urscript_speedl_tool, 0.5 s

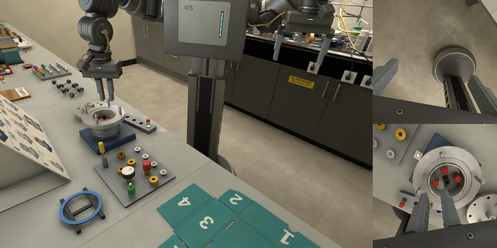R -254 343 701, 0 100 -1, -100 0 3, 19. L 330 193 682, 0 100 0, -97 0 26, 110. Base. Camera 517, 1 53 85, 100 -3 0

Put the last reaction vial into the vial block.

speedl(in_tool([-0.086, -0.166, 0.076, 0.01, -0.01, 0.02]), a=5) # right
rq_move(192) # right
speedl(in_tool([0.000, 0.000, 0.000, 0.00, 0.00, 0.00]), a=5) # left
rq_move(0) # left
set_base([0.000, 0.000, 0.000])
